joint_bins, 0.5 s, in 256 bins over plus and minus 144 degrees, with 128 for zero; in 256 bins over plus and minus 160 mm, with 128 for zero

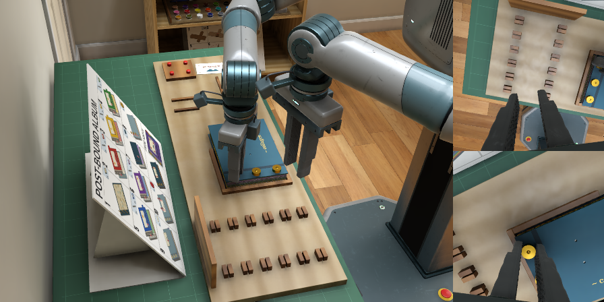R joints 76 3 -85 74 -105 90 109, 632 84 62, 0 0 -100, -61 -79 0, 20. L joints 99 49 -91 106 -83 94 -107, 584 273 245, 0 0 -100, 25 -97 0, 29. Torso joints 753. Base. Camera 959 926 924, -25 -71 -66, -95 31 3

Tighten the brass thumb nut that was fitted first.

126 128 131 128 126 130 154 26 128 128 128 128 128 128 128 57 128 128 128 128
